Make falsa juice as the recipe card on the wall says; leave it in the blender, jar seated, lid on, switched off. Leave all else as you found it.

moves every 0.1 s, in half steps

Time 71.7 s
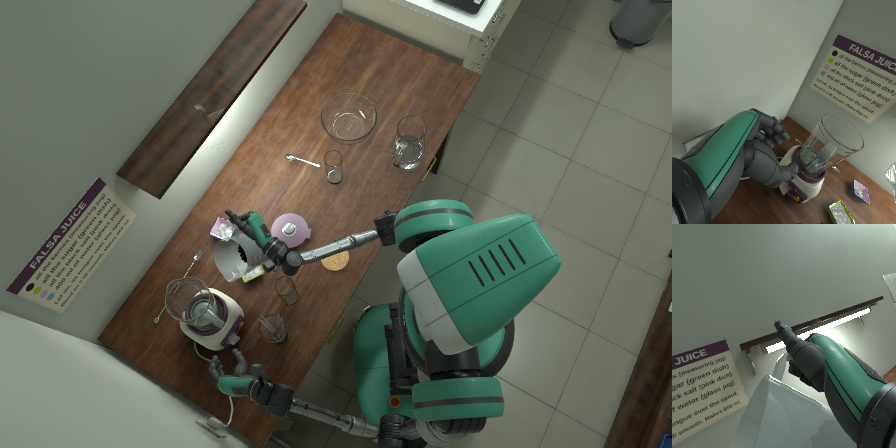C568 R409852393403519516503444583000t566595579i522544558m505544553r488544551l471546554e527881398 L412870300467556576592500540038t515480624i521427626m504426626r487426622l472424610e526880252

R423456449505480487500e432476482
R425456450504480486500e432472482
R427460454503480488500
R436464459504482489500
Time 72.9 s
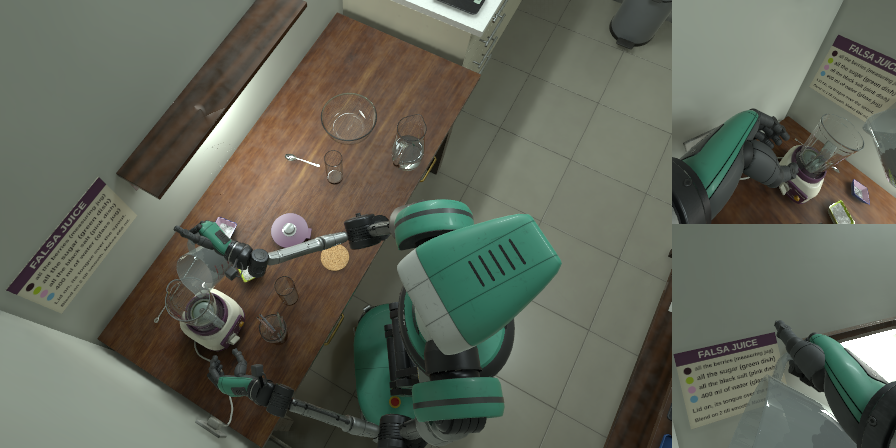C568 R383839376405531497478440576000t566595579i522544558m505544553r488544551l471546554e506871392 L412869300467556576592500540038t515480624i521427626m504426626r487426622l472424610e526880252

R502490492512504500500
R504486489519506504500
R504484489523508504500
R504482486525510505500
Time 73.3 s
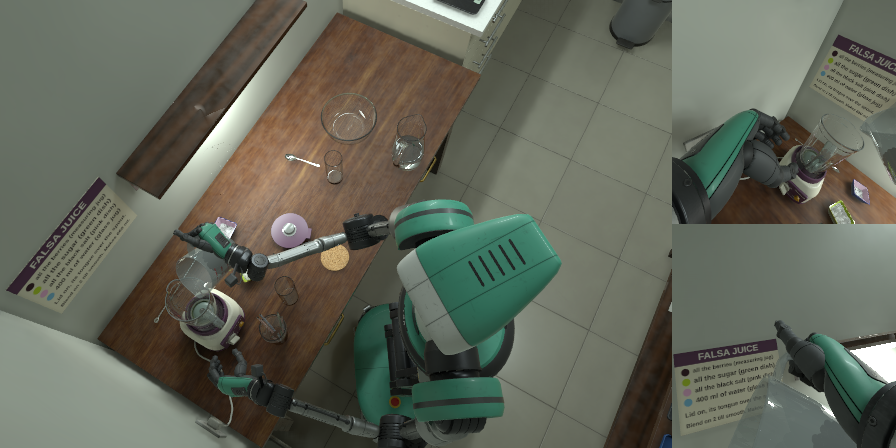C568 R383837375404529504482430570000t566595579i522544558m505544553r488544551l471546554e505871391 L412869300467556576592500540038t515480624i521427626m504426626r487426622l472424610e526880252

R504482486527512506500
R505482484527512506500
R505480484528510507500
R505482484529510505500r499502496
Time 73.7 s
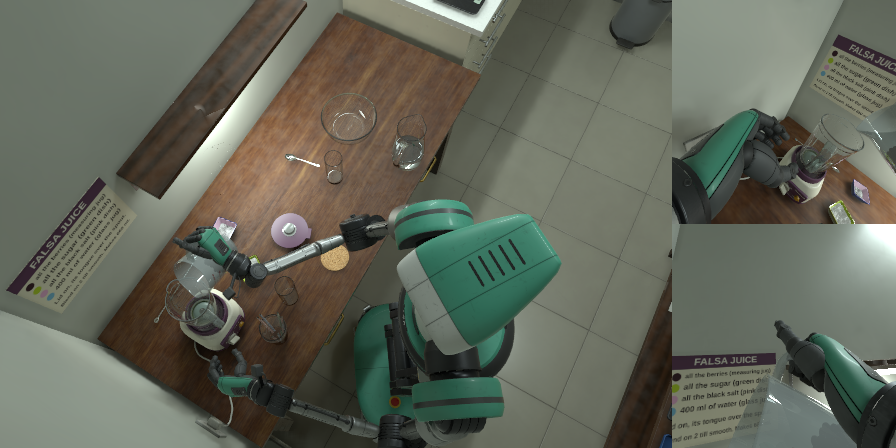C568 R384833372404522517491418556000t566595579i522544558m505544553r488544551l471546554e503869390 L412869300467556576592500540038t515480624i521427626m504426626r487426622l472424610e526880252

R504482486529510505500
R503482488525510505500
R503484488522510506500l499501498
R503486490519508504500
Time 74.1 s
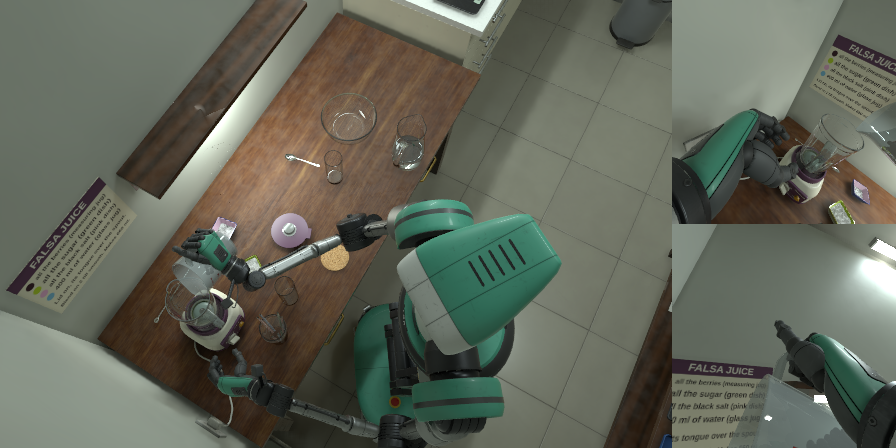C568 R384830370405514528499408540000t566595579i522544558m505544553r487543551l471545553e501868390 L412869300467556576592500540038t515480624i521427626m504426626r487426622l472424610e526880252

R503490490515504502500
R502494497509502501500l500501498
hold
hold
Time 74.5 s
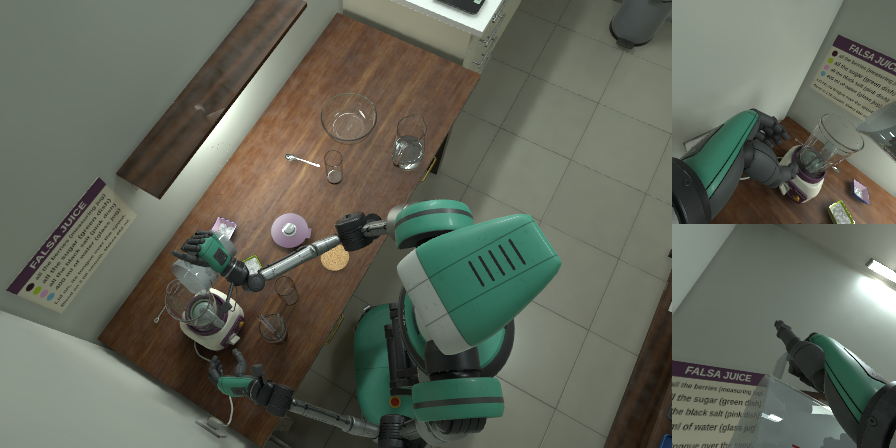C568 R385828369405510531501406533000t566595579i522544558m505544553r487543550l471545552e500867390 L412869300467556576592500540038t515480624i521427626m504426626r487426622l472424610e526880252

Rr500502496
hold
hold
Rl500501498
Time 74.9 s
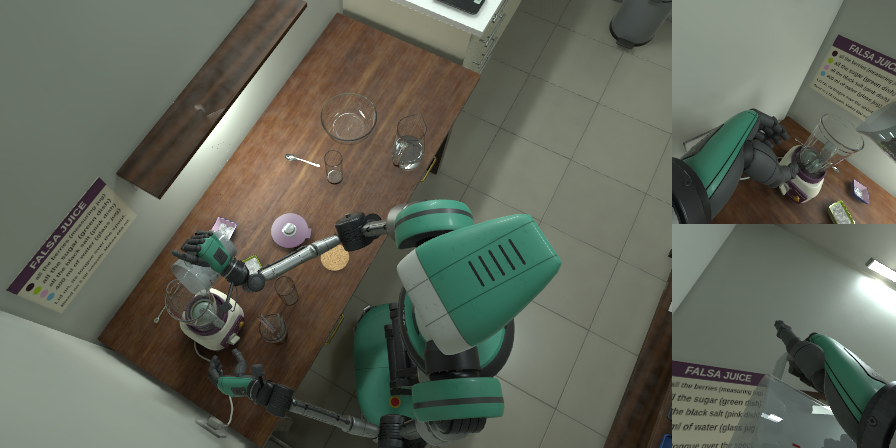C568 R385828369405510531501406533000t566595579i522544558m505544553r487543550l471545552e500867390 L412869300467556576592500540038t515480624i521427626m504426626r487426622l472424610e526880252

hold
hold
hold
hold
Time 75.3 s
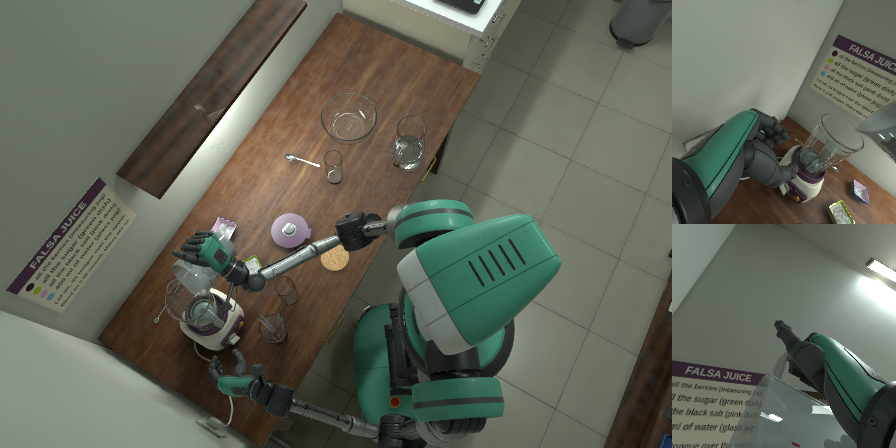C568 R385828369405510531501406533000t566595579i522544558m505544552r487543550l471544552e500867390 L412869300467556576592500540038t515480624i521427626m504426626r487426622l472424610e526880252

hold
R494500499505500496500
R485504498511498493500
R480504498514498492500
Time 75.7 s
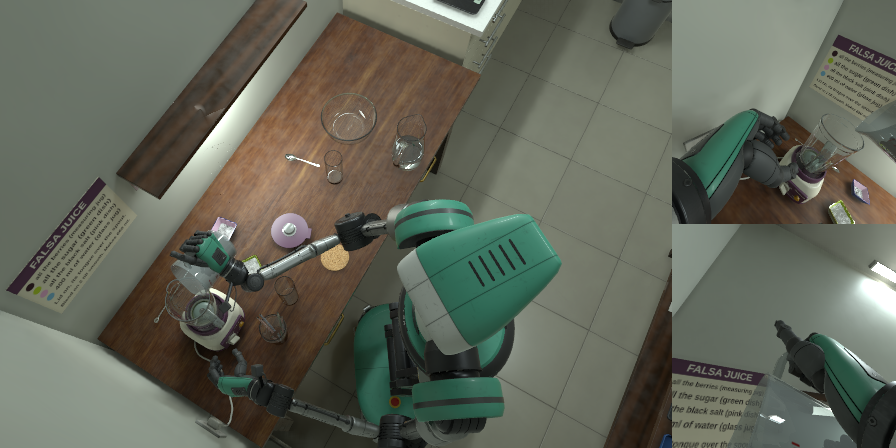C568 R383829369405511531499405530000t566595579i522544558m505544552r487543549l471544552e500866390 L412869300467556576592500540038t515480624i521427626m504426626r487426622l472424610e526880252

R480504498511498493500
R485500494511498493500
R490498490509498492500
R495492488508500493500
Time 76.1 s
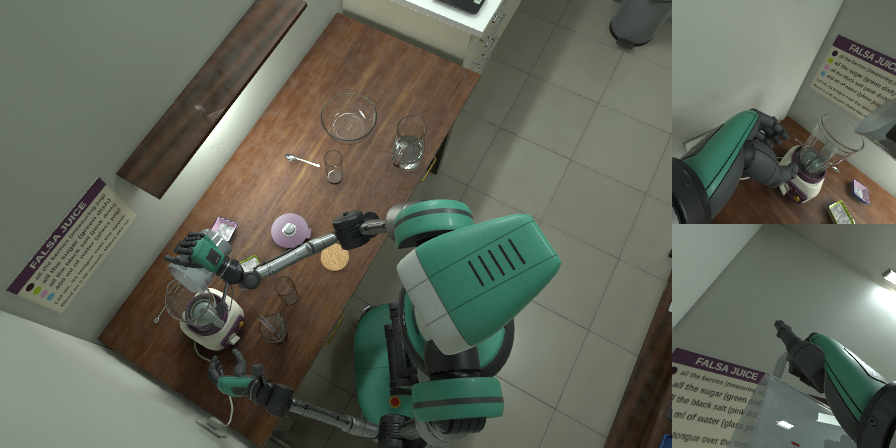C568 R379830368406512530494403523000t566595579i522544558m505544552r487543549l471544552e498865391 L412869300467556576592500540038t515480624i521427626m504426626r487426622l472424610e526880252

R496492486507500495500
R495492488507500495500
R495494488508500493500
R495494488508500493500
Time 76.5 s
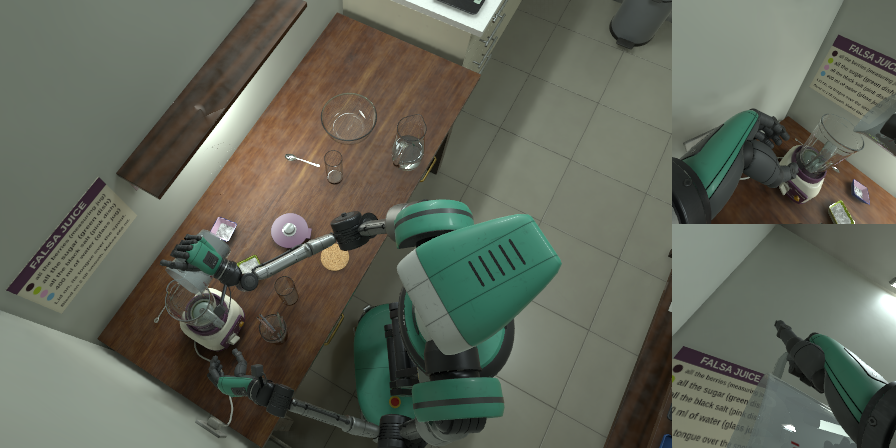C568 R378829365406513531492402518000t566595579i522544558m505544552r487543549l471544552e497864390 L412869300467556576592500540038t515480624i521427626m504426626r487426622l472424610e526880252

R495496488508498493500
R495494488508498493500e492492502
R495494488508500493500e492490502
R495494488507500495500
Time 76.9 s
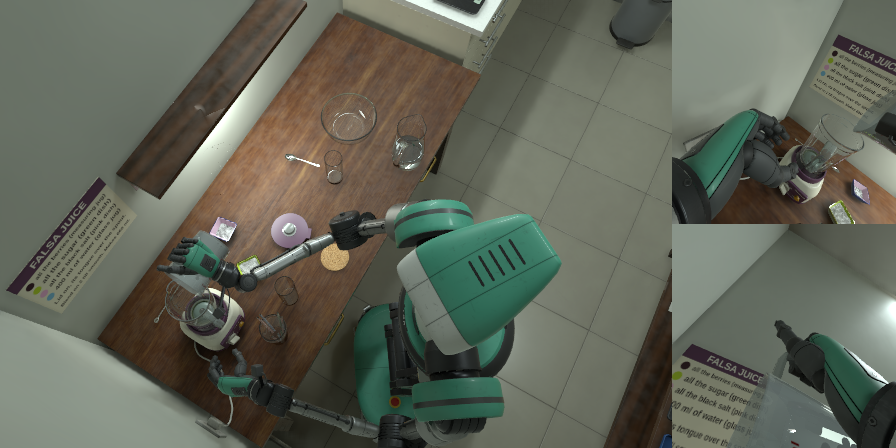C568 R377828363406515532488401512000t566595579i522544558m505544552r487543549l471544552e496863390 L412869300467556576592500540038t515480624i521427626m504426626r487426622l472424610e526880252

R494496487507500495500
R494494487508500493500
R494494487508500493500
R495494488508500493500
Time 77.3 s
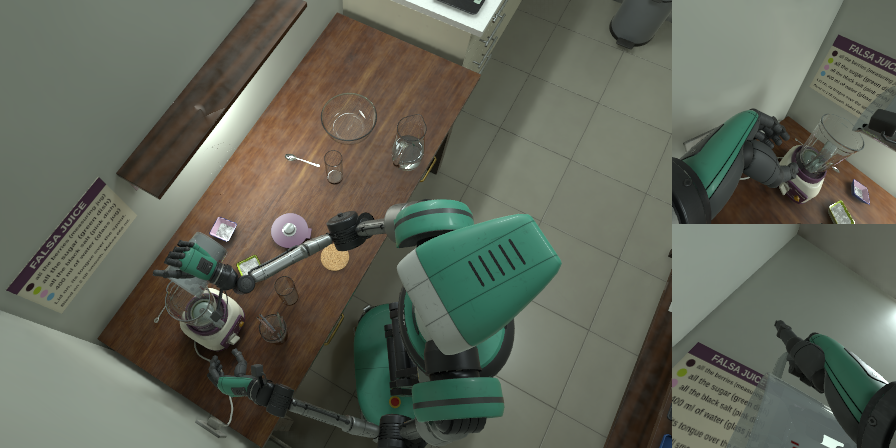C568 R375827361407516533485401507000t566595579i522544558m505544552r487543549l471544552e495861389 L412869300467556576592500540038t515480624i521427626m504426626r487426622l472424610e526880252

R496496486508500493500
R496496486508500493500
R495496488508498493500
R495496488509498496500
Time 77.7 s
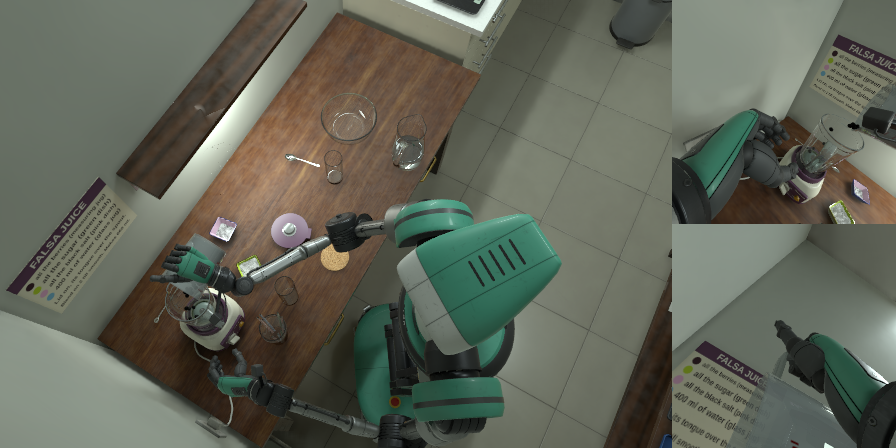C568 R374827358407518534482402501000t566595579i522544558m505544552r487543549l471544552e494861388 L412869300467556576592500540038t515480624i521427626m504426626r487426622l472424610e526880252

R495496488509500496500
R494496487508500493500
R494496487508500493500
R495498488508500493500
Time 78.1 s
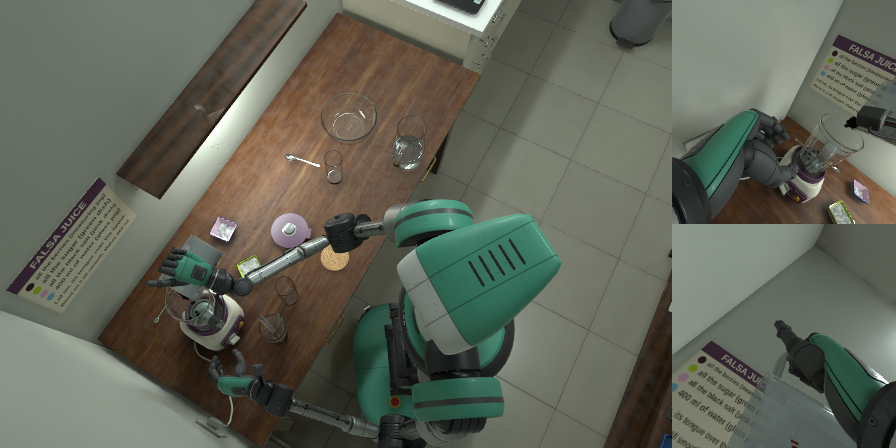C568 R373827356408518535479402496000t566595579i522544558m505544552r487543549l471544552e493859386 L412869300467556576592500540038t515480624i521427626m504426626r487426622l472424610e526880252

R496498486508500493500
R494496487508500493500
R494496487507500495500
R495498488507500495500
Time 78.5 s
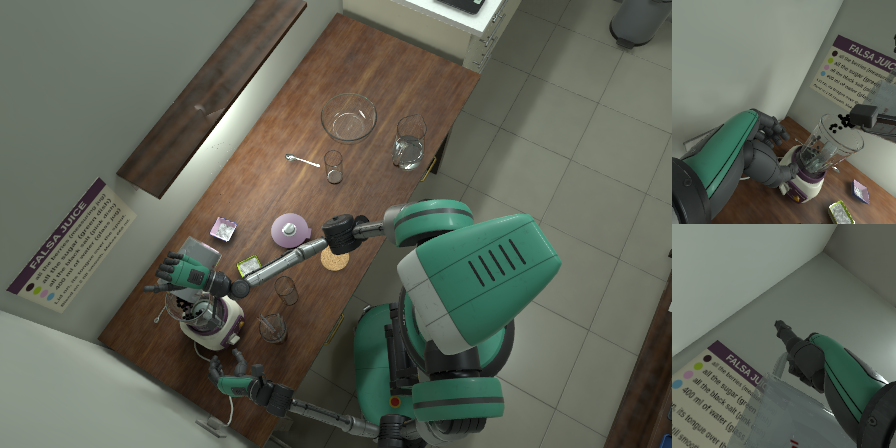C568 R371827354409519536476403491000t566595579i522544558m505544552r487543549l471544552e491858385 L412869300467556576592500540038t515480624i521427626m504426626r487426622l472424610e526880252

R495500488508500493500
R493500484511500493500
R492498482511498493500
R490500478514498492500
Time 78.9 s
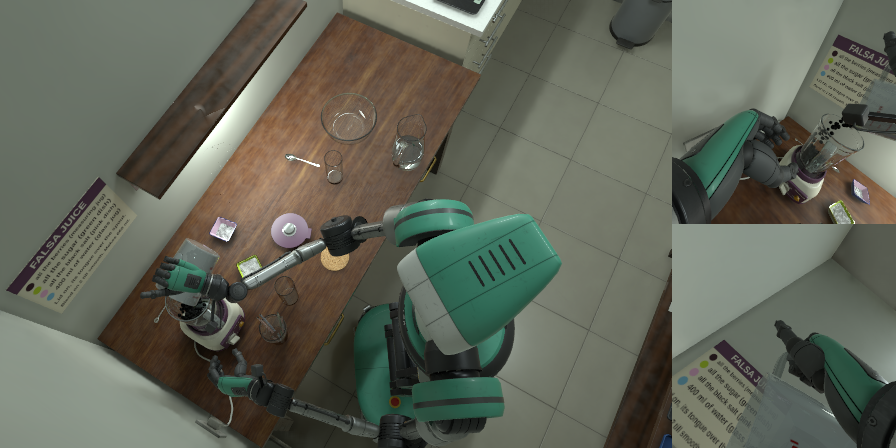C568 R370827350409520537472405484000t566595579i522544558m505544552r487543549l471544552e490857383 L412869300467556576592500540038t515480624i521427626m504426626r487426622l472424610e526880252

R489500475515500490500
R489502475515500490500
R489502475517500491500
R488504477517500491500
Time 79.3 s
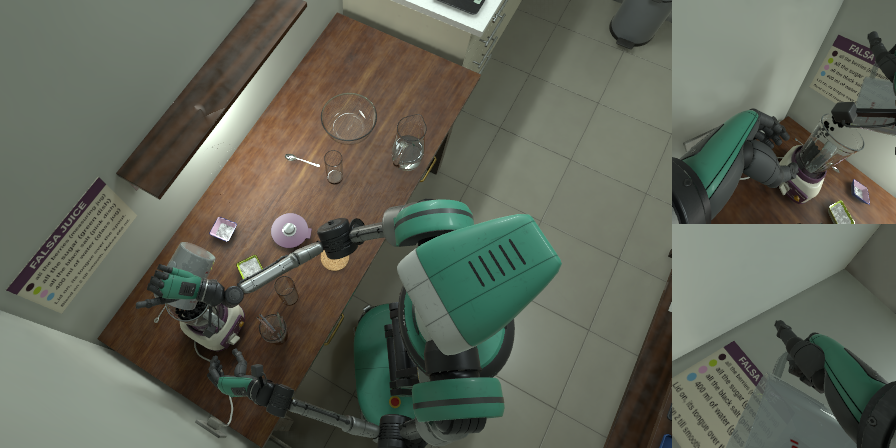C568 R367828346410521539467409474000t566595579i522544558m505544552r487543549l471544552e488855380 L412869300467556576592500540038t515480624i521427626m504426626r487426622l472424610e526880252

R488506477516500488500
R488506477515498490500
R489506475517498491500
R490508478517500491500
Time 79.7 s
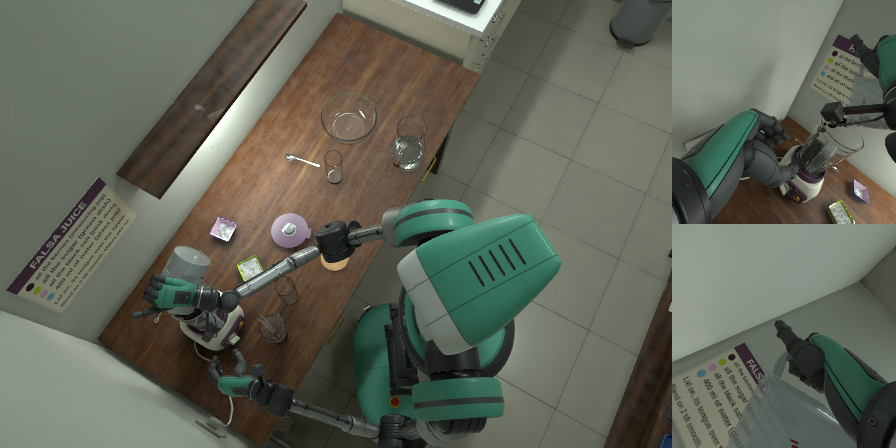C568 R364829341412523541461415464000t566595579i522544558m505544552r487543549l471544552e487852377 L412869300467556576592500540038t515480624i521427626m504426626r487426622l472424610e526880252

R490506481514500492500
R495504488508500493500
hold
hold
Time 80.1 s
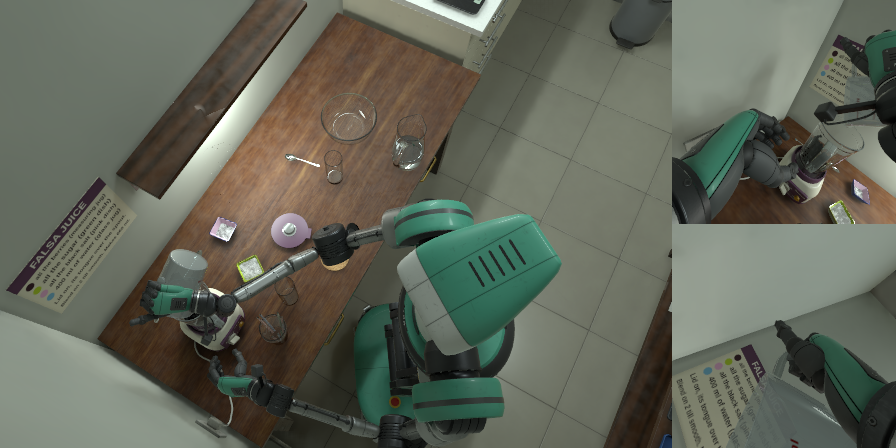C568 R363830338413523543458419459000t566595579i522544558m505544552r487543549l471544552e486851375 L412869300467556576592500540038t515480624i521427626m504426626r487426622l472424610e526880252

hold
hold
R500500500
hold
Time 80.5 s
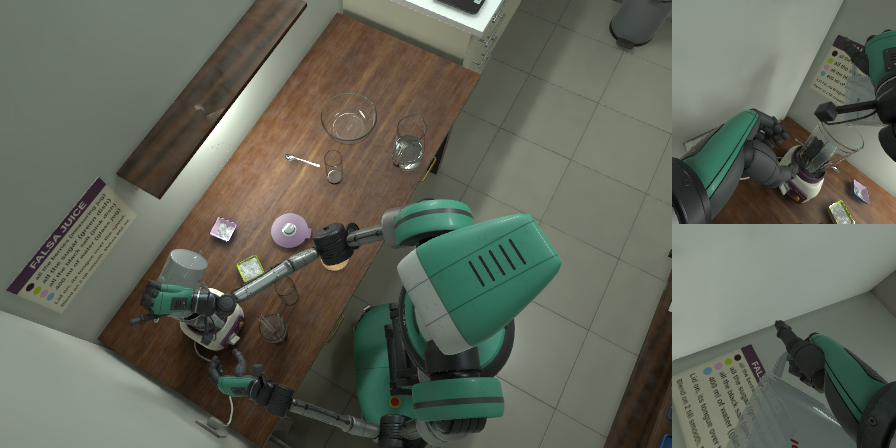C568 R363830338413523543458419459000t566595579i522544558m505544553r487543549l471544552e486851375 L412869300467556576592500540038t515480624i521427626m504426626r487426622l472424610e526880252

R500498500500500500500
hold
hold
R506494510494500503500
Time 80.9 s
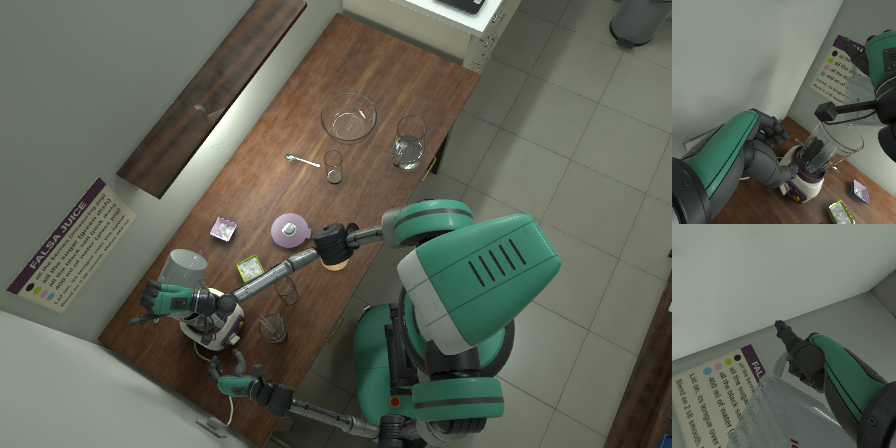C568 R363830338413523543458419459000t566595579i522544558m505544553r487543549l471544552e486851375 L412869300467556576592500540038t515480624i521427626m504426626r487426622l472424610e526880252

R513488521484500507500
R520482537477500512500
R525478545470500515500
R527478553467502518500e514520536
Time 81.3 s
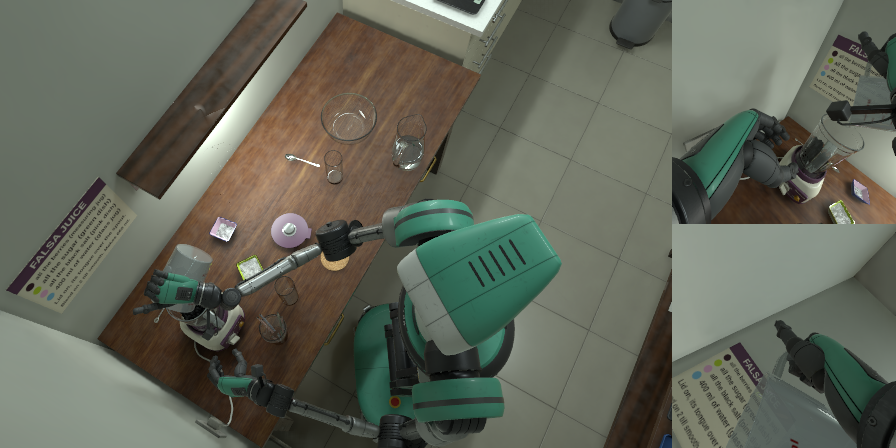C568 R367827345411522539466410472000t566595579i522544558m505544553r487543549l471544552e488854380 L412869300467556576592500540038t515480624i521427626m504426626r487426622l472424610e526880252

R529482554467502518500
R529486554467500518500
R529488554464500518500
R531494555464502518500
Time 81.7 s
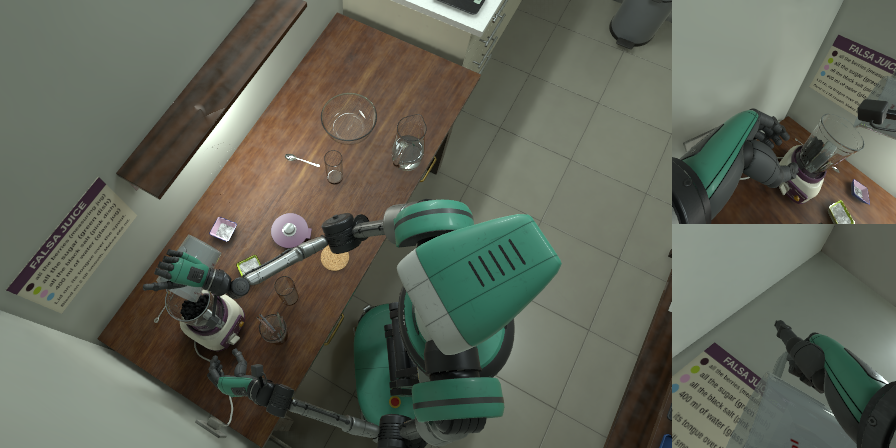C568 R373824355408518534479402495000t566595579i522544558m505544553r487543549l471544552e492859386 L412869300467556576592500540038t515480624i521427626m504426626r487426622l472424610e525880252

R531498555467502518500
R529502554467502518500
R527506553467502518500
R527510550464502518500
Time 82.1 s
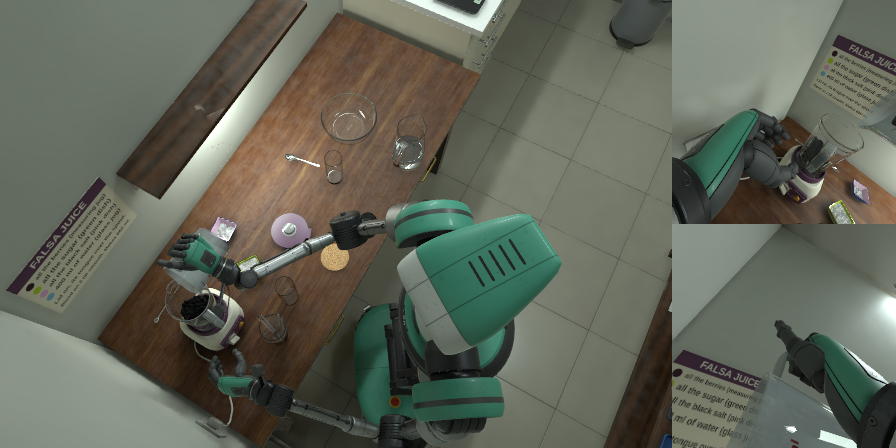C568 R379824366406513531492402519000t566595579i522544558m505544553r487543549l471544552e497864390 L412869300467556576592500540038t515480624i521427626m504426626r487426622l472424610e525880252

R528512548466502519500
R542504543472506521500e522518515
R559494541477512519500e527520518
R579490543485514519500
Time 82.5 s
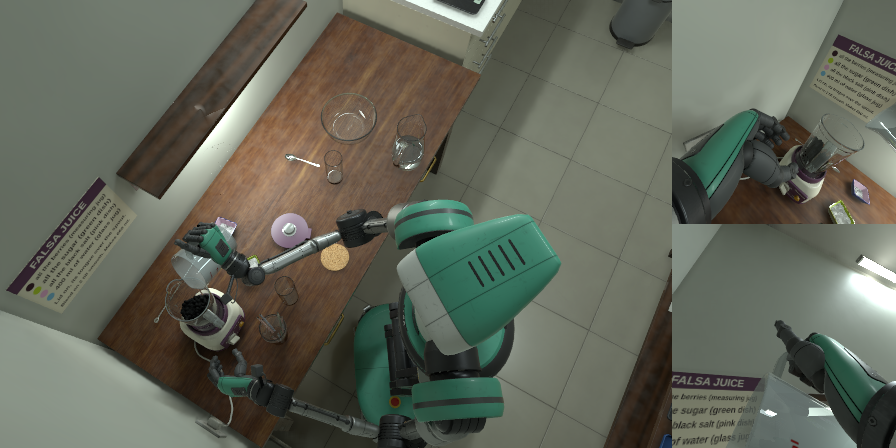C568 R388825375405505532508408539000t566595579i522544558m505544552r487543549l471544552e502868393 L412870300467556576592500540038t515480624i521427626m504426626r487426622l472424610e525880252

R588500548491514516500
R581528556497510510500
R569556561498506503500
R561574563499506502500
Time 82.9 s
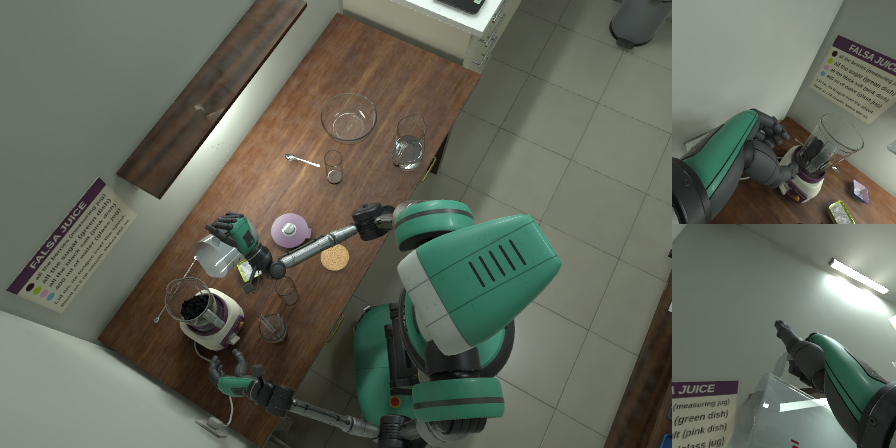C568 R404830386407499537518411542000t566595579i522544558m505544552r487543549l471544552e514873402 L412869300467556576592500540038t515480624i521427626m504426626r487426622l472424610e525880252

R556582560499506502500e564510549
R557582558498508503500
R560580556496508507500
R567578552497512510500
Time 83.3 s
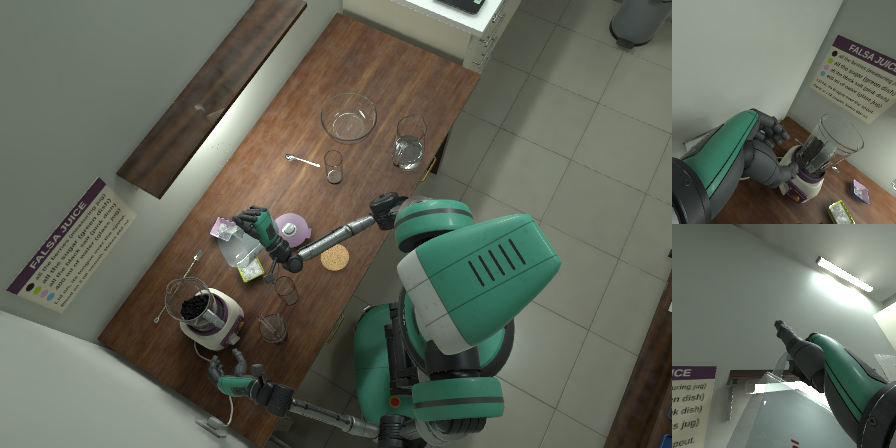C568 R415844396409497540521412542000t566595579i522544558m505544552r487543549l471544552e528875410 L412869300467556576592500540038t515480624i521427626m504426626r487426622l472424610e525880252

R571574553496514511500
R574572552493516512500
R574570552491518516500e541506505
R577568551493520517500
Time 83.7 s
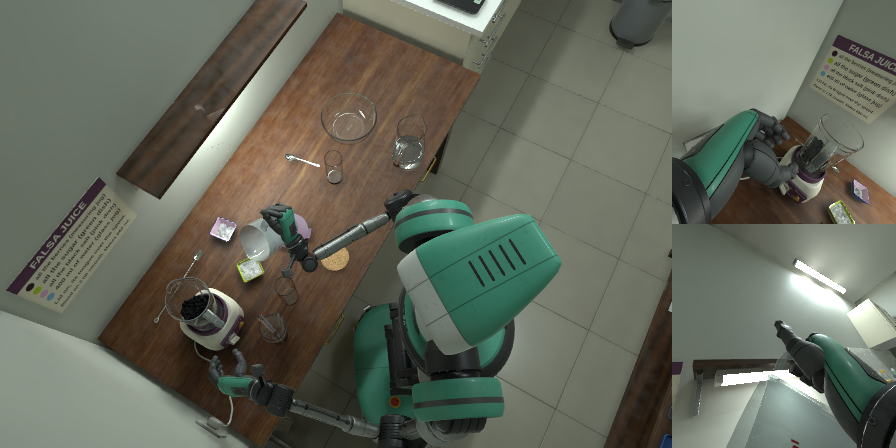C568 R432860408414490550535417544000t566595579i522544558m505544552r487543549l471544552e538877412 L412869300467556576592500540038t515480624i521427626m504426626r487426622l472424610e525880252

R579564550492520518500
R582562550492522518500
R583558548491524520500e543522465
R584556546490524522500e550530441
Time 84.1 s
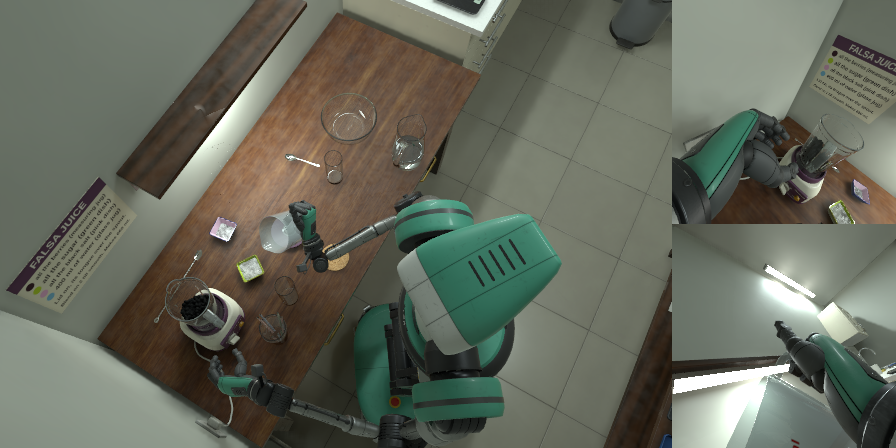C568 R449872419424481561552426542000t566595579i522544558m505544553r487543549l471544552e546879410 L412869300467556576592500540038t515480624i521427626m504426626r487426622l472424610e525880252

R586556547490524522500e554532427
R589554546490524522500e548528421
R589554546487526523500e539522421
R589550546489526524500e527514442
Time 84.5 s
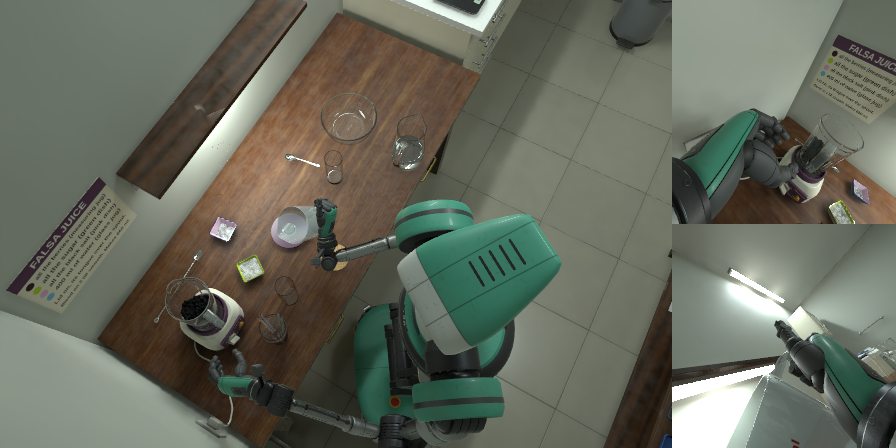C568 R465882427436474572567436537000t566595579i522544558m505544552r487543549l471544551e556885395 L412869300467556576592500540038t515480624i521427626m504426626r487426622l472424610e525880252

R589548546488526525500e518506464
R589546546488526525500e515502478
R590544545488526525500e513502482
R591544546488528525500e512502484
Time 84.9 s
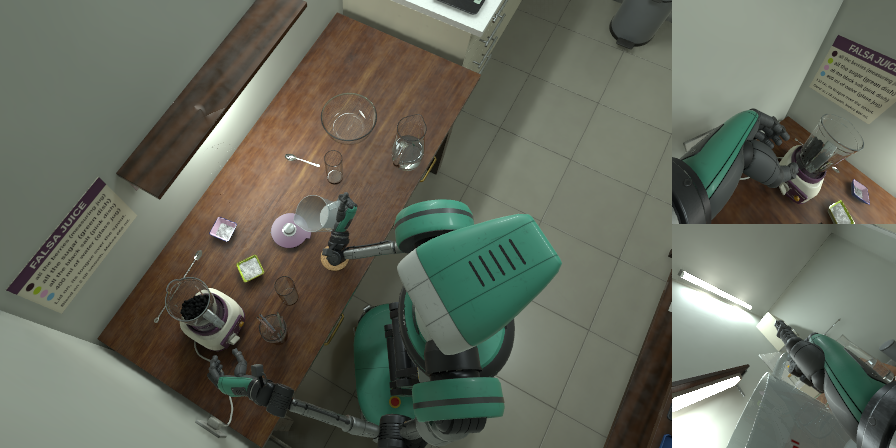C568 R486893438457470585585454527000t566595579i522544558m505544552r487543549l471544551e560885389 L412869300467556576592500540038t515480624i521427626m504426626r487426622l472424610e525880252

R591542546487528527500e512502484
R591540546487528527500e512500486
R591538546484528528500e512500486
R592538544484528528500e514498487
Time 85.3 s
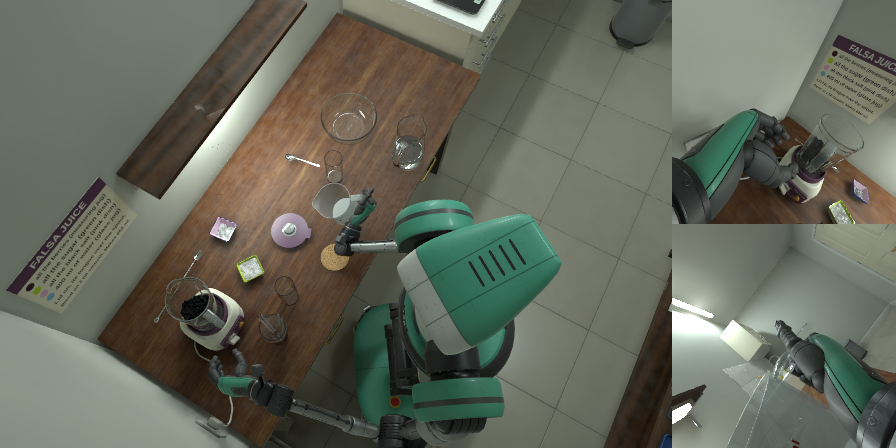C568 R506901447479470593595473513000t566595579i522544558m505544552r487543549l471544552e563885387 L412869300467556576592500540038t515480624i521427626m504426626r487426622l472424610e525880252

R591536543486528529500e514498487
R588534544487528527500e513500489
R584532542487528527500e514500492
R576528537489524524500e513498494
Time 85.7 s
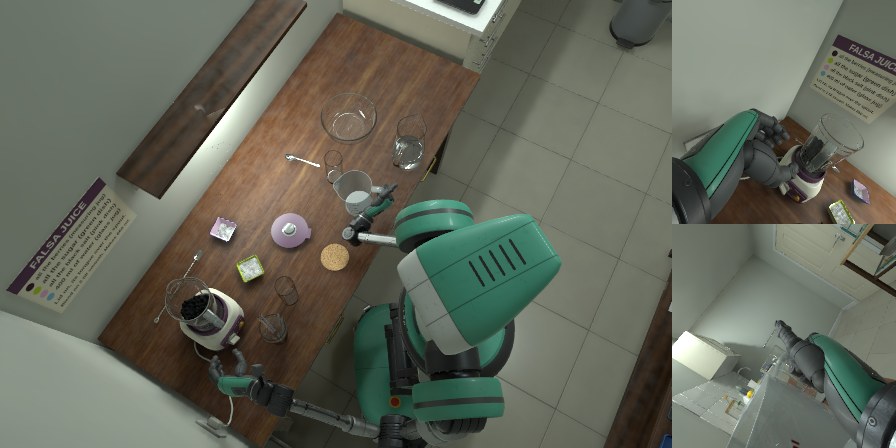C568 R523907455499475597600490499000t566595579i522544558m505544552r487543549l471544552e566885385 L412870300467556576592500540038t515480624i521427626m504426626r487426622l472424610e525880252

R560524528489518519500e509498496
R535530516493512512500
R513536505
R500540500
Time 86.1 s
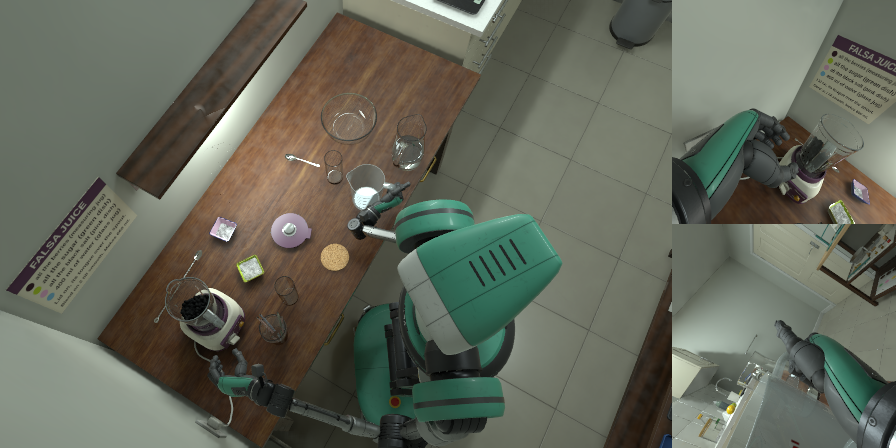C568 R534915460513481597599501487000t566595579i522544558m505544552r487543549l471544552e565885384 L412869300467556576592500540038t515480624i521427626m504426626r487426622l472424610e525880252

R498538499
R498524499
R500508500
hold
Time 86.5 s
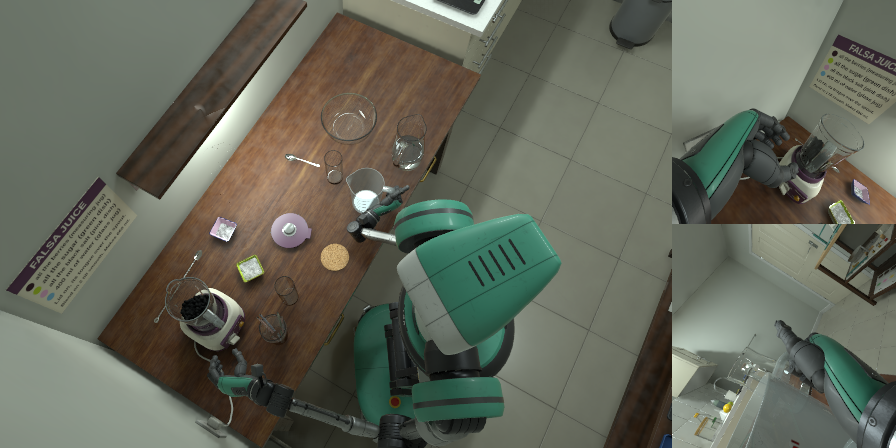C568 R534920460513481597599501487000t566595579i522544558m505544552r487543549l471544552e562886384 L412869300467556576592500540038t515480624i521427626m504426626r487426622l472424610e525880252

hold
R500498500499500502500
R500502500
R500506500
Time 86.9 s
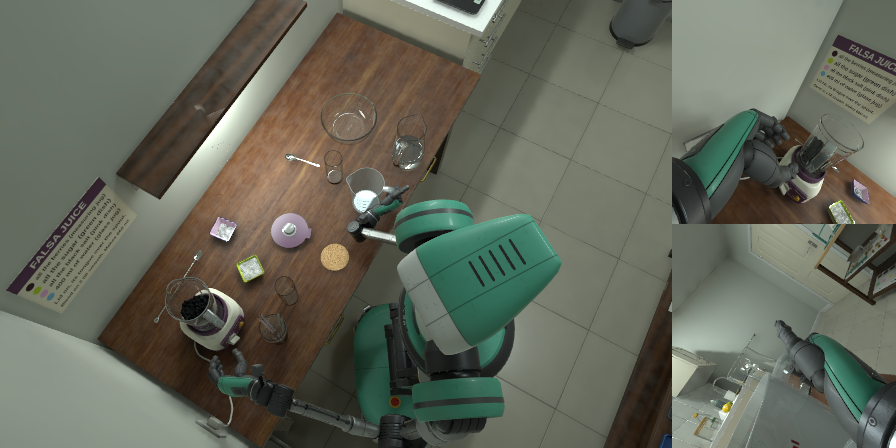C568 R534921460513481597599502487000t566595579i522544558m505544552r487543549l471544552e562886384 L412869300467556576592500540038t515480624i521427626m504426626r487426622l472424610e525880252

R500510500499500502500
R500510500
R500508500
R500508500
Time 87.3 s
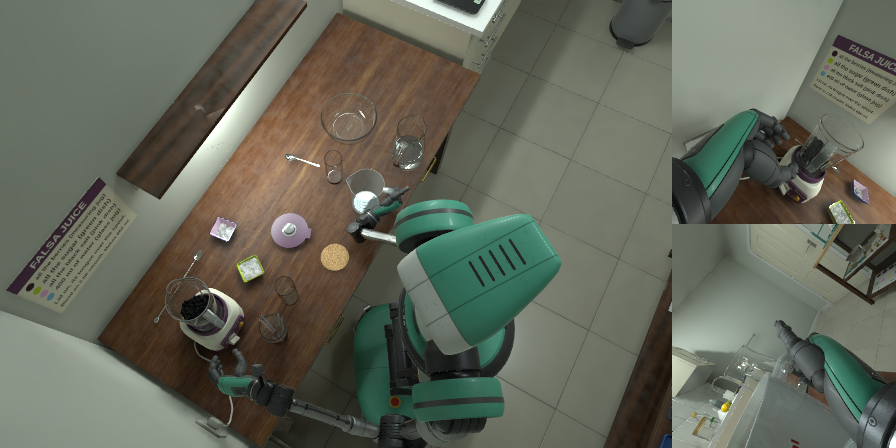C568 R534922460513481597599502487000t566595579i522544558m505544553r487543549l471544551e560886384 L412869300467556576592500540038t515480624i521427626m504426626r487426622l472424610e525880252

R500508500
R500498500
hold
Ri501502498
